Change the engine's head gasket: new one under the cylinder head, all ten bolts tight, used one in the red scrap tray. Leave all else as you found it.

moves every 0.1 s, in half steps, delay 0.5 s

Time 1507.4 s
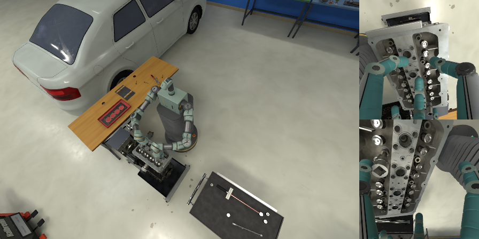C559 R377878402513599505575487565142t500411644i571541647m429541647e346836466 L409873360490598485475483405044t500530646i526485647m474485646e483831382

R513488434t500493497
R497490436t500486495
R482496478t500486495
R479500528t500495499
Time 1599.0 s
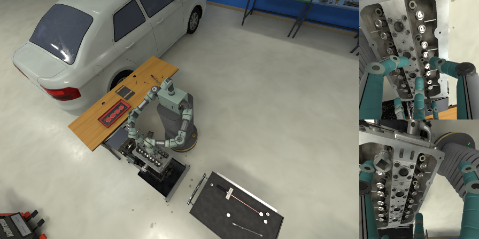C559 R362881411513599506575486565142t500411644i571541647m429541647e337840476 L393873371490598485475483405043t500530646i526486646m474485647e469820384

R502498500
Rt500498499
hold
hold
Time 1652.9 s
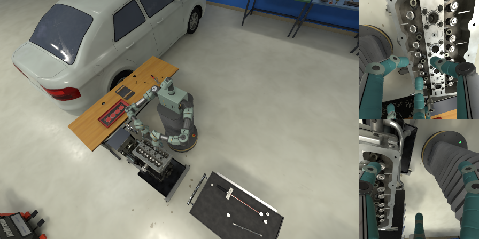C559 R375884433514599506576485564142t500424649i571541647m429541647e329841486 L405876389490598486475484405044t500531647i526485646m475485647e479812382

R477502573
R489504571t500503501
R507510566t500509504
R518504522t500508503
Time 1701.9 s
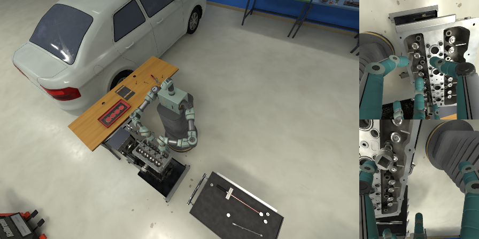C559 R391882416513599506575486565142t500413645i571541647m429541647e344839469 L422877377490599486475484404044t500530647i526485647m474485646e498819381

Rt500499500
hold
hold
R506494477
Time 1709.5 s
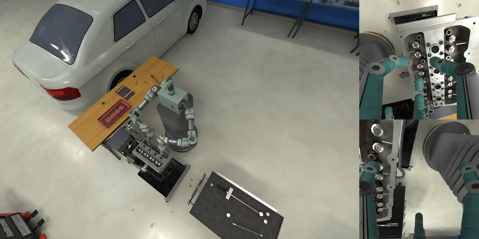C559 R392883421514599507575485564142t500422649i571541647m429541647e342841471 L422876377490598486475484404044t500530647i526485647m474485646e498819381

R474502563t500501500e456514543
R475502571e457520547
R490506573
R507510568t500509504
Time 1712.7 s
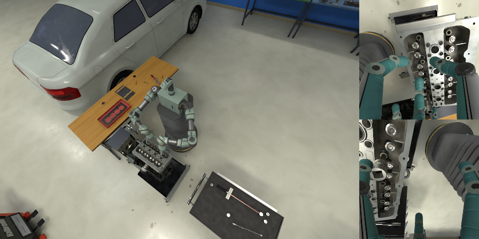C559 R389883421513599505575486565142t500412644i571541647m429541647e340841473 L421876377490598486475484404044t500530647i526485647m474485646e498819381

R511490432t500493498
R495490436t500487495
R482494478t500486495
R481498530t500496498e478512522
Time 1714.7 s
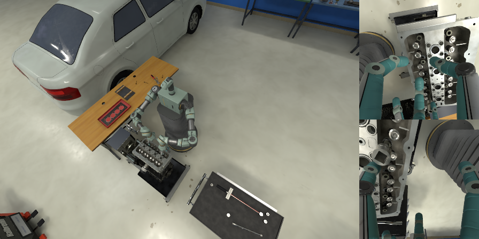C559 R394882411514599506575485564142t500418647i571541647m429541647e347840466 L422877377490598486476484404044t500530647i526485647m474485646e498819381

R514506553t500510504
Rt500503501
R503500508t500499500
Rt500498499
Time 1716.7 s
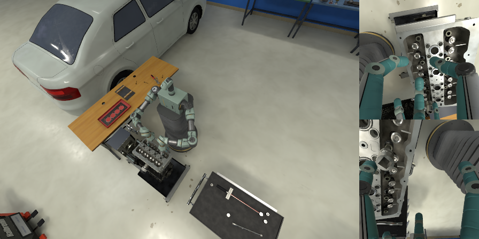C559 R392883414514599506575485564142t500415645i571541647m429541647e347841467 L422877377490599486475484404044t500530647i526485647m474485646e498819381

R520492442t500499500
R519490436t500498499
R511490434
R495490436t500488496
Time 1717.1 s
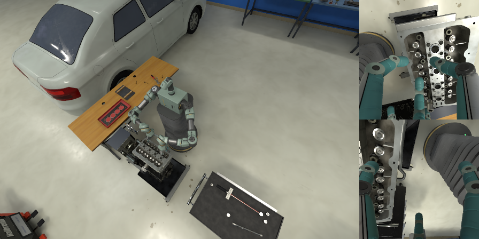C559 R390884426514599505575486565142t500418647i571541647m429541647e339842474 L422876378490598486475484404044t500530647i526485647m474485646e498819381

R484494478t500488496
R479498528t500497499
R475502565t500501500
R475504571
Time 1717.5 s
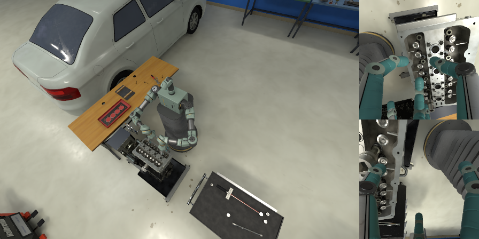C559 R395883416514599506575485564142t500426650i571541647m429541647e346841467 L422876378490598486475484404044t500530647i526485647m474485646e498819381

R490506573t500505502
R509508567t500510504e475518531
R519502526t500510504
R519496474t500503501
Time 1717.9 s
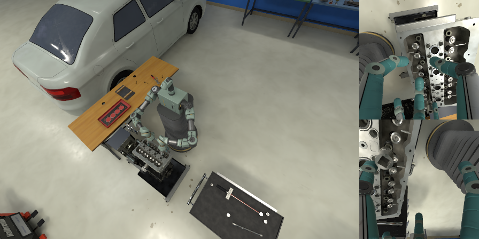C559 R391883415513599506575486565142t500413645i571541647m429541647e344841469 L422877377490599486475484404044t500530647i526485647m474485646e498819381

R520492440t500499500
R521492435
R513490434t500493498
R495490436t500486495
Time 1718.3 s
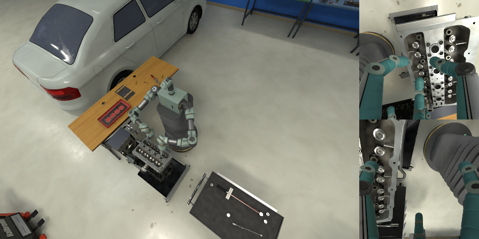C559 R390884425514599505575486565142t500418647i571541647m429541647e339842474 L422876378490598486475484404044t500530647i526485647m474485646e498819381

R481494476t500486495
R479500528t500496498
R475502565t500501500e456514543
R475502573t500503501e457518547
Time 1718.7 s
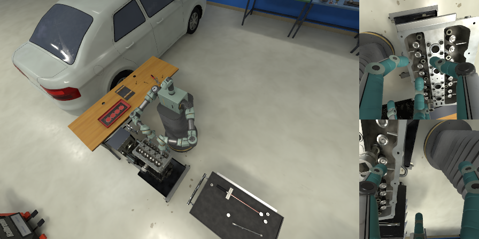C559 R395884418514599506575485564141t500429651i571541647m429541647e344842469 L422876378490598486475484404044t500530647i526485647m474485646e498819381

R489504571t500505502
R507508568t500510504
R519504524t500509504
R519496474t500502501
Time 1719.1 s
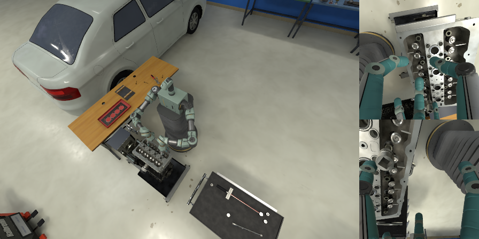C559 R392884414514599506575486565142t500415646i571541647m429541647e346840467 L422877377490599486475484404044t500530647i526485647m474485646e498819381

R522492439t500499500
R521492435t500498499
R511490434t500494498
R496488438t500488496
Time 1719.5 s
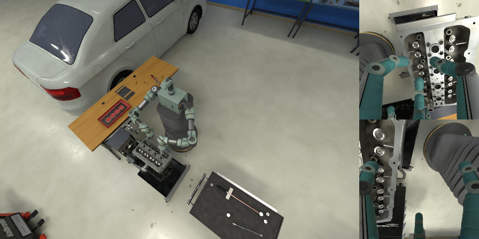C559 R390885426514599505575486565142t500418647i571541647m429541647e339843474 L422876378490598486475484404044t500530647i526485647m474485646e498819381

R482494478t500488495
R481500528t500497499e480512520
R474502563t500501500
R475502571
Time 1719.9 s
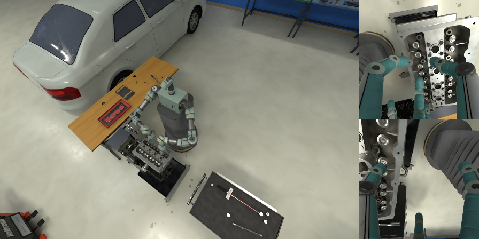C559 R395884416514599506575485564142t500426650i571541647m429541647e346841467 L422876378490598486475484404044t500530647i526485647m474485646e498819381

R489504571t500505502
R507510570t500510504
R521504526t500509504
R519498474t500503501
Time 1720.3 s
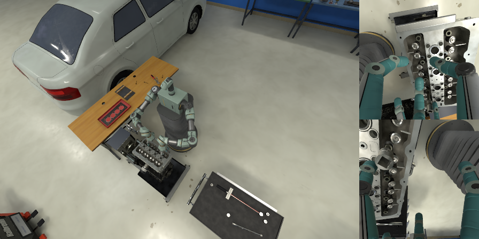C559 R391884415514599506575486565142t500413645i571541647m429541647e344842469 L422877377490599486475484404044t500530647i526485647m474485646e498819381

R520492440t500499500
R519490436t500498499e549498453
R511488434t500492497
R495488436t500486495
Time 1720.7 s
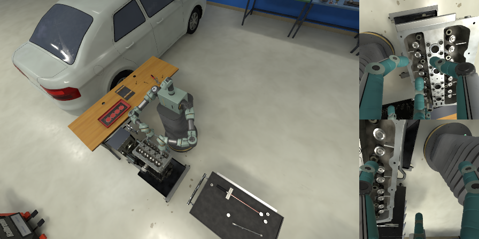C559 R390885425514599505575486565142t500418647i571541647m429541647e339843474 L422876377490598486475484404044t500530647i526485647m474485646e498819381

R482494478t500486495
R479500528t500496499
R475504565t500501501
R477504571t500503501
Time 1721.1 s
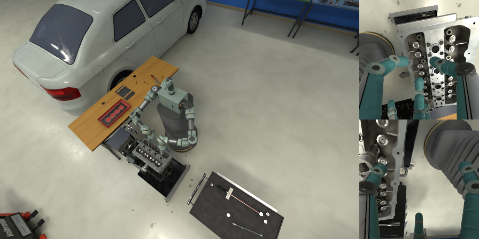C559 R394884418514599506575485564140t500429650i571541647m429541647e344842469 L422876378490598486475484404044t500530647i526485647m474485646e498819381

R491506571t500506502
R507508572t500510504
R516506553t500509504
Rt500502501
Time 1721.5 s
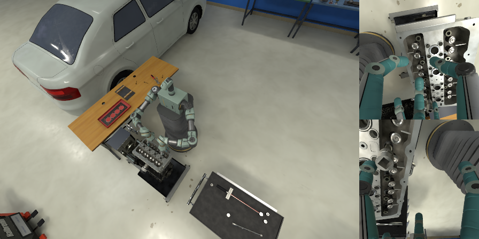C559 R391884415514599506575486565142t500413645i571541647m429541647e344842469 L421877377490599486475484404044t500530647i526485647m474485646e498819381

R503500508t500499500
Rt500498499
hold
R500496500
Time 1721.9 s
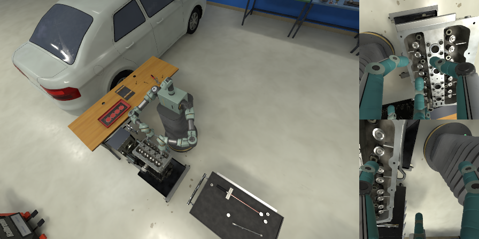C559 R390885427514599505575486565142t500419647i571541647m429541647e338843475 L422876377490598486475484404044t500530647i526485647m474485646e498819381

R503492476e520506482
R509490451
R517490436
R519490436
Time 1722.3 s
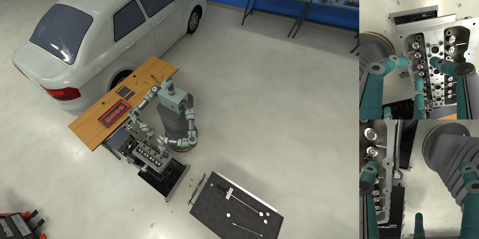C559 R391886427514599506575486565142t500418647i571541647m429541647e338843476 L422876377490598486475484404044t500530647i526485647m474485646e498819381

R511488432t500495498
R497488434t500488496
R483496476t500487495
R481500528t500496498
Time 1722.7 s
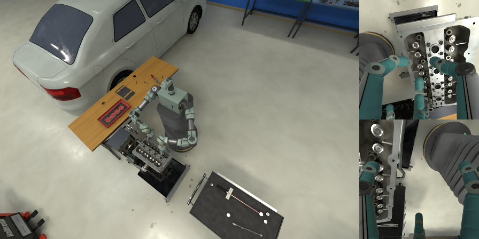C559 R392885421514599507575485564142t500423648i571541647m429541647e342843471 L422876377490598486475484404044t500530647i526485647m474485646e498819381

R475502565t500501500
R475502573
R488506574
R507508568t500509504e475520533
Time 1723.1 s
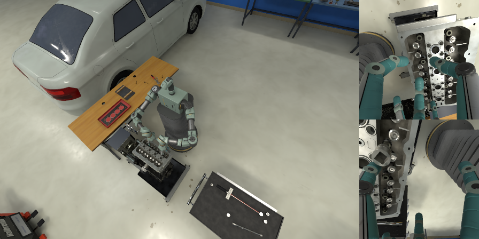C559 R394883411514599507575485564142t500418647i571541647m429541647e348841466 L422877377490598486476484404044t500530647i526485647m474485646e498819381

R519504524t500508504
R519496474t500502501
R520490440t500499500
R521490435t500498499
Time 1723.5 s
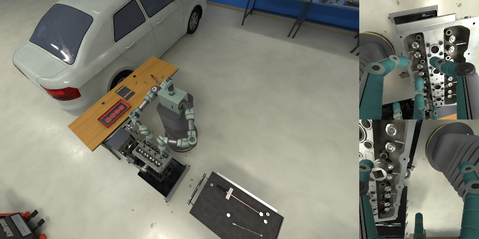C559 R389884419513599505575487565142t500411643i571541647m429541647e342842471 L421876377490598486475484404044t500530647i526485647m474485646e498819381

R511488432
R495490434t500486495
R479496476t500485495
R479500528t500494498
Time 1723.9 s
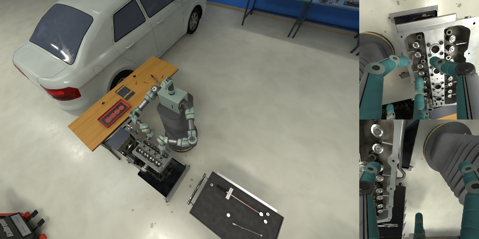C559 R392885421514599506575485564142t500425649i571541647m429541647e342843471 L422876377490598486475484404044t500530647i526485647m474485646e498819381

R475502565t500501500
R477502573
R489506571t500505502e464520542
R509508565t500509504
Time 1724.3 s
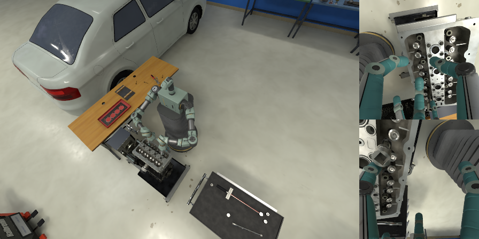C559 R394884411514599507575485564142t500418647i571541647m429541647e348841466 L422877377490598486476484404044t500530647i526485647m474485646e498819381

R519504524t500508503
R517494474t500502501
R520492442t500499500
R521490435
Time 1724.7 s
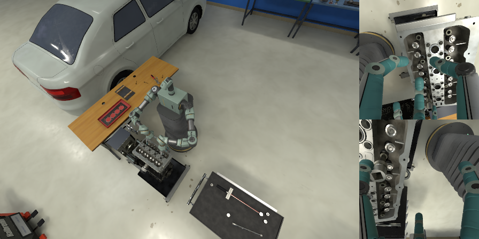C559 R389884419513599505575487565142t500411644i571541647m429541647e342842471 L421876377490598486475484404044t500530647i526485647m474485646e498819381

R511490434t500494498
R497488436t500487495
R481494476t500487495
R481500528t500496498
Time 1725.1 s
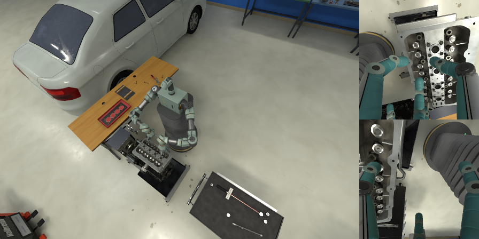C559 R392885421514599506575485564142t500423649i571541647m429541647e342843471 L422876377490598486475484404044t500530647i526485647m474485646e498819381

R474502563t500501501
R475504573t500503501e457520547
R487506572
R507508568t500509504
